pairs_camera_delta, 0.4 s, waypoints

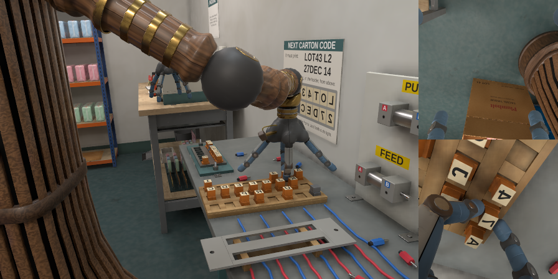R 242 103 999, 5 96 29, 11 -30 95, 23, tips 0 -21 179, 141 0 162, 0 21 180, -143 0 160. L -201 -227 1609, 5 95 30, 93 7 -37, 195, tips 0 110 179, 110 0 179, 0 -110 179, -110 0 179. Base. Camera 1271, -5 -95 -30

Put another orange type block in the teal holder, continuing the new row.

R: position x=+0 y=+0 z=+0 rotation rx=+0.0 ry=+0.0 rz=-0.2 grip=-20 thumb thumb_x=+0 thumb_y=+8 thumb_z=-3 index index_x=+3 index_y=+0 index_z=-3 middle middle_x=+0 middle_y=-13 middle_z=-5 ring ring_x=-1 ring_y=+0 ring_z=-1 | L: position x=+0 y=+0 z=+0
